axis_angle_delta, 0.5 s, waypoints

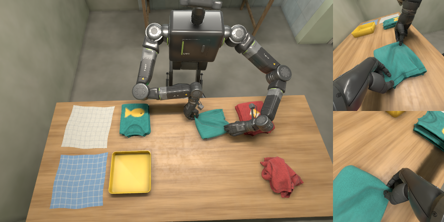R 387 36 18, 14 54 -83, 36 -81 -46, 0, tips 16 37 123, 16 56 124, 6 45 62, -10 43 56, -22 42 51. L 442 232 32, -35 -12 -93, -32 95 0, 3, tips 15 -34 124, 15 -60 126, 6 -43 74, -10 -40 66, -21 -39 59. Base. Camera 836 -125 1074, -42 -2 -91, -3 100 -1

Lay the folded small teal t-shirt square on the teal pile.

right position: 0.0 0.0 -0.1; gripper: 0.0; thumb: 0.0 0.6 -0.2; index: 0.1 -0.6 -0.2; middle: 0.0 0.0 0.1; ring: 0.0 0.0 0.0; little: 0.0 0.0 0.0
left position: 0.4 -0.3 4.2; gripper: 0.4; thumb: 0.0 0.1 0.1; index: 0.0 0.0 0.0; middle: 0.0 0.0 0.0; ring: 0.0 0.0 0.1; little: 0.0 0.0 0.0
base: 0.0 0.0 0.0
